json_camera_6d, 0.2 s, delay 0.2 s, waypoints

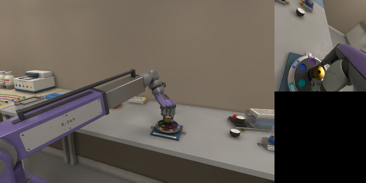R 158 138 856, 0 96 27, 66 20 -72, 12, tips 15 25 121, 14 72 123, 7 33 71, -8 29 65, -17 31 56. Base. Camera 431, 0 -96 -27
{"arm": {"position": [0.158, 0.138, 0.856], "rotation": [0.753, -0.176, 0.634, 0.658, 0.205, -0.725], "gripper": 0.012, "thumb": [0.015, 0.025, 0.121], "index": [0.014, 0.072, 0.123], "middle": [0.007, 0.033, 0.071], "ring": [-0.008, 0.029, 0.065], "little": [-0.017, 0.031, 0.056]}, "base": [0.000, 0.000, 0.000]}

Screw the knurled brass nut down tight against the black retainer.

{"arm": {"position": [0.158, 0.138, 0.856], "rotation": [-0.034, -0.265, 0.964, 0.999, -0.001, 0.035], "gripper": 0.021, "thumb": [0.015, 0.019, 0.121], "index": [0.015, 0.076, 0.122], "middle": [0.007, 0.035, 0.082], "ring": [-0.008, 0.030, 0.072], "little": [-0.017, 0.031, 0.065]}, "base": [0.000, 0.000, 0.000]}
